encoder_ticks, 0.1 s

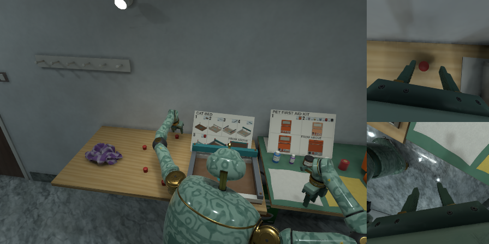R joints 157 66 -99 115 -117 144 -74, 454 -320 978, 0 -1 -100, 94 -35 0, 46. L joints 122 65 -84 46 -124 94 -28, 658 654 866, 40 12 -91, 31 -95 1, 60. Torso joints 94. Base. Camera -481 -319 1834, 67 54 -51, 63 -78 0
3835,2796,925,3351,719,3687,1209,46,3439,2783,1091,2577,632,3114,1725,60,94,0,0,2048

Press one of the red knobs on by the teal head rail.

3836,2796,925,3351,719,3688,1209,46,3445,2772,1084,2559,612,3124,1751,60,94,0,0,2048
